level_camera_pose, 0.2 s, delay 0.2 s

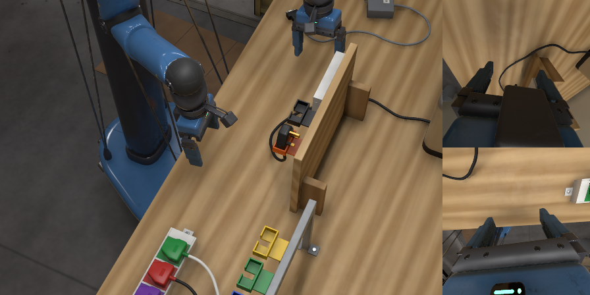R -90 1260 860, 11 99 -2, -35 2 -94, 94. L 183 1261 1110, 6 98 -21, 88 -15 -46, 94. Base. Camera 2241, -3 83 56, 100 4 0
R477815465511599498465502406094 L546815527506598479588485454094 B500500500

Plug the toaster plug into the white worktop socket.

L545815527506598479588485454094 B440466500
